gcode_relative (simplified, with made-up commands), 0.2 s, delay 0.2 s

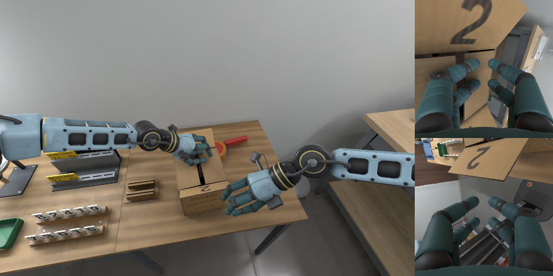R 322 -63 282, -15 71 -69, 14 -68 -72, 12, tips 19 -14 131, 19 14 131, -19 14 131, -19 -14 131. L 519 9 240, 26 -67 -69, 24 -65 72, 11, tips 19 14 131, 19 -14 131, -19 -13 131, -19 14 131. Base. Head 0 48. Camera 131 -1 750, 67 0 -74, 0 -100 0

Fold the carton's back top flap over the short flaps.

T1 G91 G1 X3.5 Y1.4 Z-18.3 A0.0 B0.0 C0.0 S12.5
T2 G91 G1 X0.3 Y0.1 Z-0.2 A0.0 B0.0 C0.0 S15.3
